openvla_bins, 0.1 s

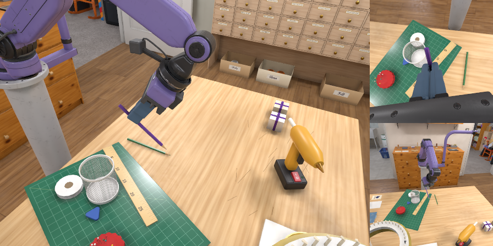R -109 -18 570, -63 55 54, 11 -63 77, 5. Camera 577, 4 -77 -64

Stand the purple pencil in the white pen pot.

113 128 120 130 115 136 0
